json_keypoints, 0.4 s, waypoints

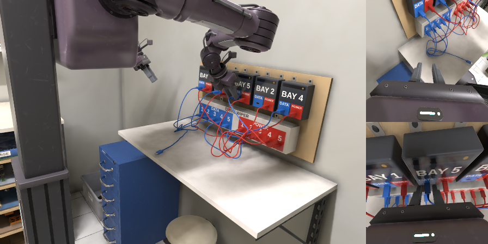R 620 7 218, 67 0 -75, 0 -100 0, 27. L 452 357 239, 44 -44 -79, -70 -71 0, 26. Base. Camera -198 -738 453, 58 75 -31, 80 -59 5
{"right": {"points": [540.1, 7.2, 307.5, 620.1, 30.4, 218.0, 620.0, -16.5, 218.0]}, "left": {"points": [399.0, 409.8, 333.7, 435.2, 340.9, 239.4, 467.9, 373.9, 239.3]}, "base": [0.0, 0.0, 0.000]}

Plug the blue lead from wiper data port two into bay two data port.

{"right": {"points": [493.5, -76.7, 331.4, 568.7, -43.0, 241.2, 575.1, -89.4, 241.3]}, "left": {"points": [398.6, 363.0, 305.4, 398.7, 285.9, 210.2, 445.5, 301.7, 210.3]}, "base": [0.2, 0.0, 0.000]}
